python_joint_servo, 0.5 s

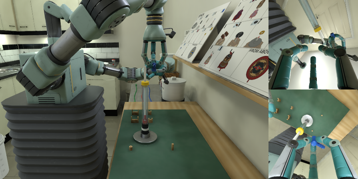R joints 127 24 -97 89 -98 122 -67, 459 -99 1226, 0 0 -100, 0 -100 0, 12, tips 0 -12 147, 13 8 147, -12 7 146. L joints 65 33 -48 80 -62 107 -12, 450 74 1171, -53 -85 0, 85 -53 0, 35, tips 0 25 147, 22 -13 146, -22 -13 147. Torso joints 375. Base. Camera 407 -809 1324, -4 96 -27, 100 3 -2
right.servo_j([2.223, 0.416, -1.699, 1.551, -1.714, 2.132, -1.167])
right.gripper.move(0.012)
right.move_thumb(0.000, -0.012, 0.147)
right.move_index(0.013, 0.008, 0.147)
right.move_middle(-0.012, 0.007, 0.146)
left.servo_j([1.135, 0.583, -0.835, 1.404, -1.078, 1.861, -0.212])
left.gripper.move(0.035)
left.move_thumb(0.000, 0.025, 0.147)
left.move_index(0.022, -0.013, 0.146)
left.move_middle(-0.022, -0.013, 0.147)
torso.move(0.375)
base.move(0.000, 0.000, 0.000)

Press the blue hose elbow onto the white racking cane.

right.servo_j([2.284, 0.287, -1.631, 1.494, -1.687, 2.219, -1.113])
right.gripper.move(0.000)
right.move_thumb(0.000, 0.000, 0.142)
right.move_index(0.000, -0.002, 0.138)
right.move_middle(0.001, 0.000, 0.139)
left.servo_j([1.135, 0.583, -0.836, 1.402, -1.079, 1.862, -0.213])
